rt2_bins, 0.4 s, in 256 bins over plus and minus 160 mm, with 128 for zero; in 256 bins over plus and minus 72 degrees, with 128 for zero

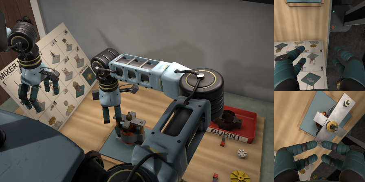R 448 -22 142, 0 0 -100, -87 -49 0, 9, tips 19 -13 109, 19 13 109, -19 12 108, -19 -12 109. L 391 194 215, 1 -1 -100, -100 6 -1, 74, tips 18 45 131, 19 -45 131, -19 -45 131, -19 45 131. Base. Camera -116 -324 780, 72 27 -64, 34 -94 -1

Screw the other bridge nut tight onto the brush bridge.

0 124 124 128 128 128 162 235 128 128 128 128 128 128 128 128 128 128 128 128 128 128 128 128 128 128 85 128 128 128 128 128 128 128 128 128 128 128 128 128 128 128
